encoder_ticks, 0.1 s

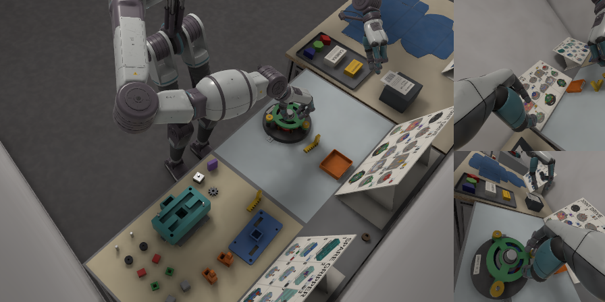R joints 87 37 -98 114 59 -45 23, 563 56 961, 1 0 -100, 46 89 0, 33, tips 21 31 154, 34 84 155, 9 85 154. L joints 77 85 -90 113 -70 -2 143, 642 389 1047, 51 -22 -83, -69 47 -55, 18, tips 22 -31 153, 23 -85 155, 9 -54 92. Torso joints 553. Base. Camera 1150 -829 2249, -40 38 -83, 66 75 3
3039,2474,938,3345,2723,1535,2309,33,21,31,154,34,84,155,9,85,154,2921,3016,1024,3333,1255,2031,3680,18,22,-31,153,23,-85,155,9,-54,92,553,0,0,2048

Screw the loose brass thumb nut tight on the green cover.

3088,2443,891,3262,2963,1613,2007,33,21,31,153,34,85,154,9,85,154,2916,3015,1028,3332,1251,2031,3684,19,22,-31,153,23,-86,155,9,-53,92,553,0,0,2048
